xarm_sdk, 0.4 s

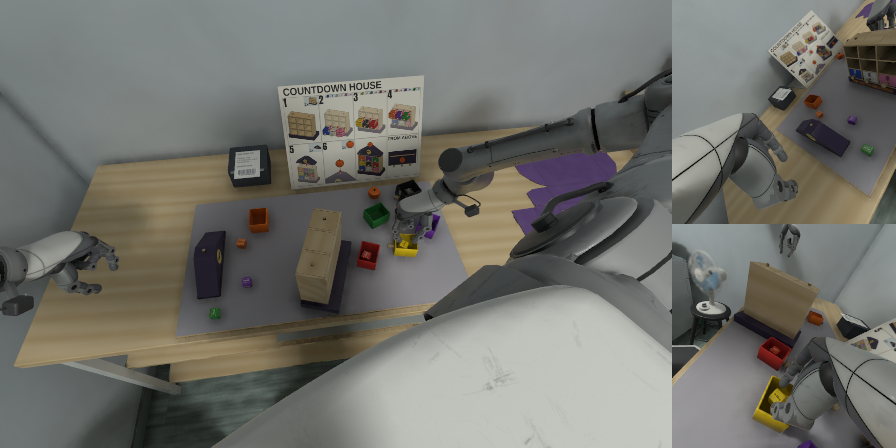R 375 -437 60, -18 15 -97, 63 78 0, 13, tips 15 30 134, 17 70 135, 7 48 68, -11 47 60. L 573 188 212, 0 0 -100, -67 74 0, 17, tips 15 -27 134, 16 -74 135, 7 -47 80, -11 -44 71. Base. Head -33 55. Camera 115 -41 757, 48 -31 -82, -55 -84 0
right.set_servo_cartesian([375.4, -437.4, 60.5, 179.9, -13.7, 141.3])
right.set_gripper_position(109)
right.move_thumb(15.1, 29.7, 134.2)
right.move_index(16.9, 70.2, 135.4)
right.move_middle(7.3, 48.4, 68.0)
right.move_ring(-11.2, 46.9, 60.3)
left.set_servo_cartesian([572.8, 188.4, 211.8, 179.9, -0.2, -138.0])
left.set_gripper_position(140)
left.move_thumb(14.8, -27.4, 133.6)
left.move_index(16.1, -74.4, 135.1)
left.move_middle(7.0, -46.8, 79.8)
left.move_ring(-10.6, -43.8, 70.8)
base.move(0.0, 0.0, 0.0)
head.move(-33.3, 55.1)

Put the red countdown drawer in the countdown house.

right.set_servo_cartesian([375.6, -437.7, 65.4, 180.0, -13.7, 141.3])
right.set_gripper_position(145)
right.move_thumb(14.1, 26.6, 134.2)
right.move_index(15.9, 74.1, 135.4)
right.move_middle(7.3, 47.4, 75.2)
right.move_ring(-11.2, 44.5, 69.4)
left.set_servo_cartesian([572.6, 188.2, 211.9, 179.9, -0.2, -138.0])
left.set_gripper_position(135)
left.move_thumb(14.7, -27.5, 133.6)
left.move_index(16.0, -73.6, 135.1)
left.move_middle(6.8, -46.3, 79.4)
left.move_ring(-10.6, -43.8, 70.9)
base.move(0.1, 0.1, 0.0)
